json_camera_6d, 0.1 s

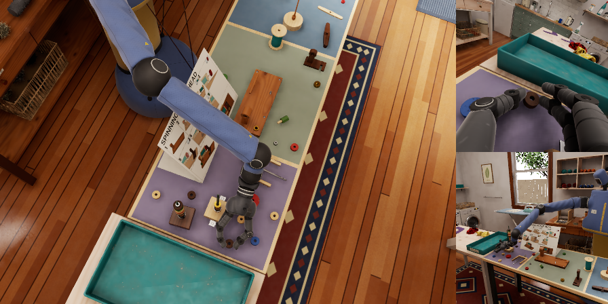R 10 325 1364, -27 95 12, -94 -24 -23, 26, tips 0 -23 178, 15 28 178, -15 24 181. Base. Camera 1430, 3 -36 -93
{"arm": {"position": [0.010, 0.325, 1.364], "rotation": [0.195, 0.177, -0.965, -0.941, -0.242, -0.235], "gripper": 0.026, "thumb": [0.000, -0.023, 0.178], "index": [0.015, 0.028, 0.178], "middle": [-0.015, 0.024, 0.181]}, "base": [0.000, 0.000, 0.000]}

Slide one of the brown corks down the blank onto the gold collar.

{"arm": {"position": [0.026, 0.323, 1.321], "rotation": [0.196, 0.176, -0.965, -0.941, -0.242, -0.236], "gripper": 0.011, "thumb": [0.000, -0.017, 0.176], "index": [0.015, 0.028, 0.178], "middle": [-0.015, 0.012, 0.178]}, "base": [0.000, 0.000, 0.000]}
